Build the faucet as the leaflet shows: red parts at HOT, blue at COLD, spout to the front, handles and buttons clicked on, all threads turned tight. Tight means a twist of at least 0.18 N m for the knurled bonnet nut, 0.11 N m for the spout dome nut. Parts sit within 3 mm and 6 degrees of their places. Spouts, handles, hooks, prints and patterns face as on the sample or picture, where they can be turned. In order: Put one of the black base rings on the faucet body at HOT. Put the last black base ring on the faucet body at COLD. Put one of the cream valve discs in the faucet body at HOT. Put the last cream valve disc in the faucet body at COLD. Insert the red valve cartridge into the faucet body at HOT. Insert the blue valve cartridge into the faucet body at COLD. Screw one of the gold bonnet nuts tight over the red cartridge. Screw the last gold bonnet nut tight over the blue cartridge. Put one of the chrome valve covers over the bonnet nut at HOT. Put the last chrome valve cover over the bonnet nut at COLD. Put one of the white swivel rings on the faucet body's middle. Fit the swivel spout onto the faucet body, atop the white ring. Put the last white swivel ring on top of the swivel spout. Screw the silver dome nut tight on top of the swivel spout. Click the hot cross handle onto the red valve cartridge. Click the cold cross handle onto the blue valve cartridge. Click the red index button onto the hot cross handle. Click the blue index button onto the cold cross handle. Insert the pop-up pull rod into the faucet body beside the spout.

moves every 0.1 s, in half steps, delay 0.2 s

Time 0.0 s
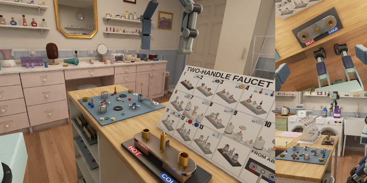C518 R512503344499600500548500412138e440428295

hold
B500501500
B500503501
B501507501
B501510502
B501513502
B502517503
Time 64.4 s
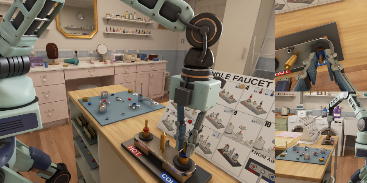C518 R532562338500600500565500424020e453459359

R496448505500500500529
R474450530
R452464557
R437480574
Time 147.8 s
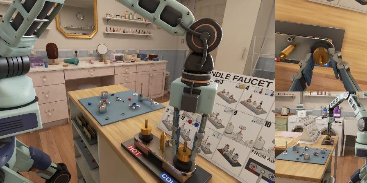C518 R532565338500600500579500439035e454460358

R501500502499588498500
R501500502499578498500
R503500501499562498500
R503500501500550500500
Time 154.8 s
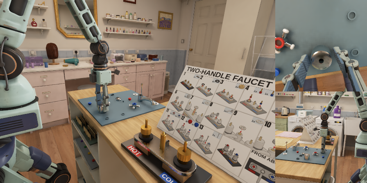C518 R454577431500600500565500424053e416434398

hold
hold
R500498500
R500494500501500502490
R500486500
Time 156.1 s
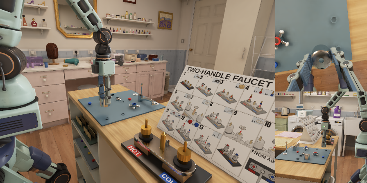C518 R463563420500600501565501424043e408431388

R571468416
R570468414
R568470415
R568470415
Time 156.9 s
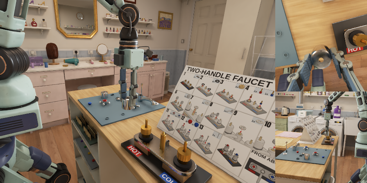C518 R494549384499600501566501424043e420434381

R551510436
R532532462
R515542483
R504538495
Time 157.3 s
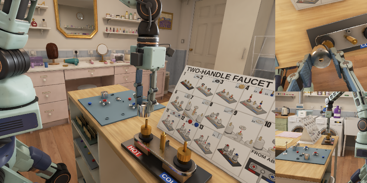C518 R507549368499600501565501424043e431439376

R500522500
hold
hold
hold
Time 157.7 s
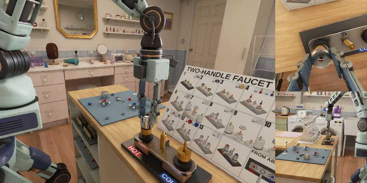C518 R508556367500600500565501424043e433440376

R498502501
R498504501
R500508500
R499510498
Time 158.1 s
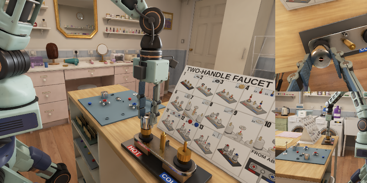C518 R508556367500600500565500424043e433440376

R499510498
R500500500
hold
hold
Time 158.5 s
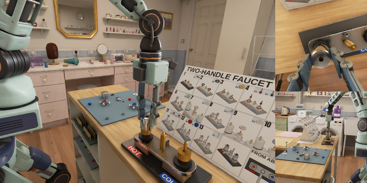C518 R508557367500600500565500424043e434440376

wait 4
R499502498
hold
R501502497
hold
R502504499
R501500502
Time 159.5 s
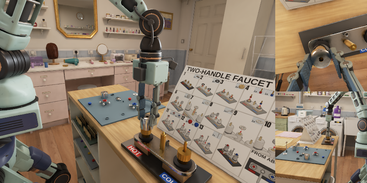C518 R508557367500600500565501424043e434440376

R499498503
R499498503
R498500501
hold
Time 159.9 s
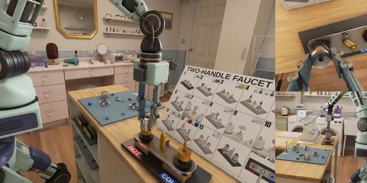C518 R508557367500600500565500424043e434440376

R499500498
hold
hold
hold
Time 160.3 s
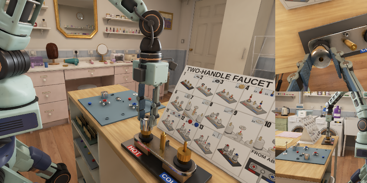C518 R507558367500600501565500424043e434440376

R501502502
R501504502
R500508500
R500510500
R500512500
R501514502
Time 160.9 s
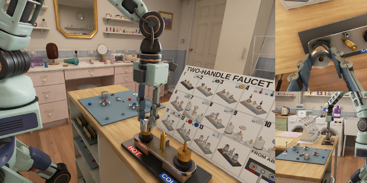C518 R508559367500600500565500424043e434441376

R501514502
R501510502
R501510502
R501512502
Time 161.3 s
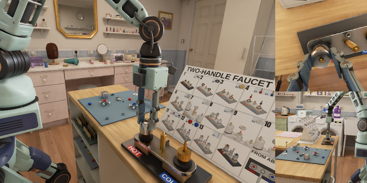C518 R507561366500600500565500424043e436442376

R501510502
R501510502
R501512502
R501512502
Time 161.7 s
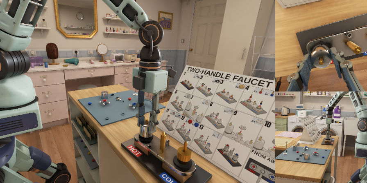C518 R507564366500600500565500424043e437442376

R501508502
R501510502
R500500500
hold
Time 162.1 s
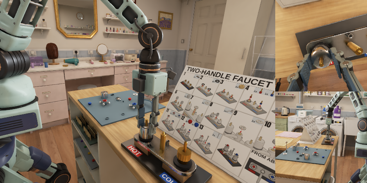C518 R507565366500600501565500424043e437443375

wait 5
R503502501
R502504499
R503504501
R504504502
hold
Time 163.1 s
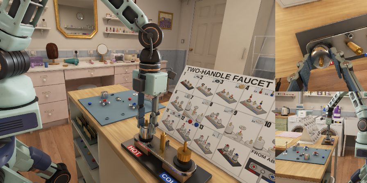C518 R507565366500600501565501424043e437443375

R502504506
R501504504
R498504504
R498504501
R499504498
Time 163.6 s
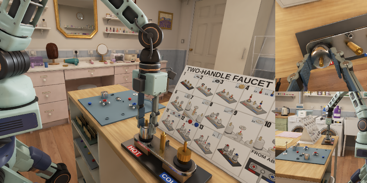C518 R507565366500600500565500424043e437443376

R501504497
R503504498
R502504499
R501504502
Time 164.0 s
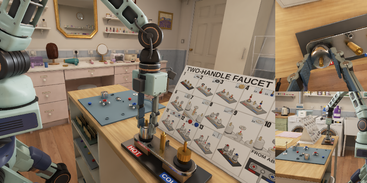C518 R508565366500600501565501424043e437443375

R501506502
R501510502
R501512502
R500500500
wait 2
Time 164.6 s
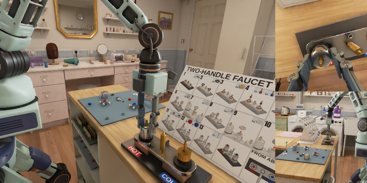C518 R508565366500600501565501424043e437443375

R501500502
hold
hold
R501502502500500500511
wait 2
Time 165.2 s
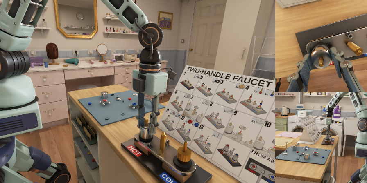C518 R508565367500600501565500424044e437443376

hold
R499498498
R499492498
R500486500
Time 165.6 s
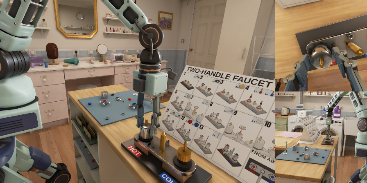C518 R508565367500600501565500424054e437443376

R500476500
R500466500
R500454500
R496450508500500500504
